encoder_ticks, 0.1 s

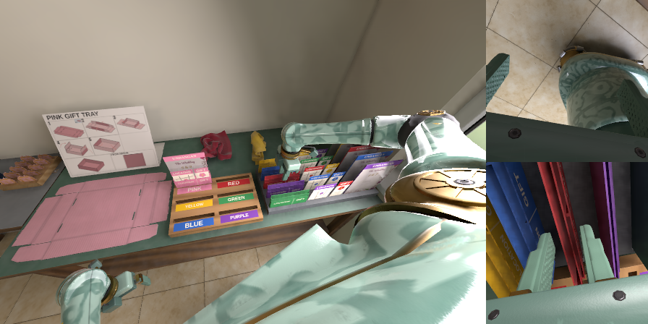R joints 57 74 -79 106 96 -82 -10, 377 -406 893, -1 0 -100, -93 37 0, 27. L joints 1 5 -1 95 41 -111 38, 346 264 736, 0 0 -100, 0 -100 0, 110. Torso joints 398. Base. Head -32 48. Camera 113 -42 1434, 57 -35 -74, -53 -85 0
2692,2886,1155,3252,3143,1113,1930,27,2057,2108,2034,3129,2518,781,2479,110,398,0,0,2048,1684,2594

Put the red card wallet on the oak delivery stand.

2666,2867,1148,3225,3110,1151,1916,27,2057,2108,2034,3129,2518,782,2478,110,398,0,0,2048,1684,2594
